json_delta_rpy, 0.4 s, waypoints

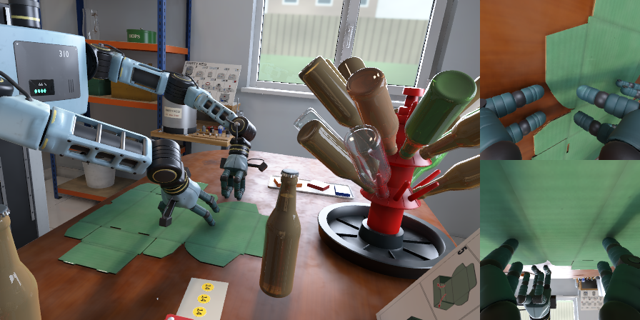R 525 -23 776, -1 64 -77, -100 -1 0, 108, tips 18 -61 131, 19 63 131, -19 62 131, -19 -62 131. L 589 120 758, 4 -53 -85, 7 -85 53, 34, tips 19 25 110, 19 -25 109, -19 -25 109, -19 25 109. Base. Camera 811 -697 1136, -23 93 -29, 96 26 7

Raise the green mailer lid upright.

{"right": {"position": {"x": -1.5, "y": -0.2, "z": -13.4}, "rotation": {"roll": 0.0, "pitch": -0.1, "yaw": 0.0}, "grip": 0.95, "thumb": {"thumb_x": 2.5, "thumb_y": -1.2, "thumb_z": -0.3}, "index": {"index_x": 0.0, "index_y": -2.4, "index_z": 1.1}, "middle": {"middle_x": 0.0, "middle_y": 0.0, "middle_z": 0.5}, "ring": {"ring_x": 0.0, "ring_y": 0.1, "ring_z": 0.5}}, "left": {"position": {"x": 6.5, "y": -15.9, "z": -2.9}, "rotation": {"roll": 0.1, "pitch": 0.1, "yaw": 0.1}, "thumb": {"thumb_x": 0.0, "thumb_y": 0.0, "thumb_z": -0.1}, "index": {"index_x": 0.0, "index_y": -0.4, "index_z": -0.6}, "middle": {"middle_x": 0.0, "middle_y": -0.4, "middle_z": -0.6}, "ring": {"ring_x": 0.0, "ring_y": 0.4, "ring_z": -0.6}}, "base": {"forward": -0.1, "left": -0.2, "turn_left": 0.0}}
